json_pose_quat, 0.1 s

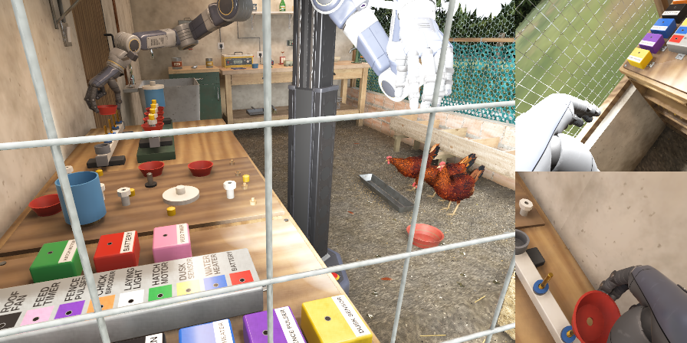R 528 -399 1002, 1 0 -100, 100 -6 1, 58, tips 15 10 124, 24 83 125, 6 82 125, -10 43 56, -22 42 51. L 321 551 1111, 0 0 -100, -77 -64 0, 96, tips 15 12 123, 21 -106 124, 4 -106 125, -13 -107 122, -28 -104 102. Base. Camera 953 811 1221, -64 -67 -38, -72 69 -2
{"right": {"position": [0.528, -0.399, 1.002], "rotation": [0.003, 0.727, 0.687, 0.002], "gripper": 0.058, "thumb": [0.015, 0.010, 0.124], "index": [0.024, 0.083, 0.125], "middle": [0.006, 0.082, 0.125], "ring": [-0.010, 0.043, 0.056], "little": [-0.022, 0.042, 0.051]}, "left": {"position": [0.321, 0.551, 1.111], "rotation": [0.000, 0.906, -0.423, -0.001], "gripper": 0.096, "thumb": [0.015, 0.012, 0.123], "index": [0.021, -0.106, 0.124], "middle": [0.004, -0.106, 0.125], "ring": [-0.013, -0.107, 0.122], "little": [-0.028, -0.104, 0.102]}, "base": [0.000, 0.000, 0.000]}

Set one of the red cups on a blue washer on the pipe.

{"right": {"position": [0.526, -0.403, 0.996], "rotation": [0.003, 0.727, 0.686, 0.000], "gripper": 0.043, "thumb": [0.016, 0.016, 0.124], "index": [0.024, 0.079, 0.125], "middle": [0.006, 0.077, 0.124]}, "left": {"position": [0.322, 0.551, 1.110], "rotation": [0.001, 0.906, -0.423, -0.001]}}
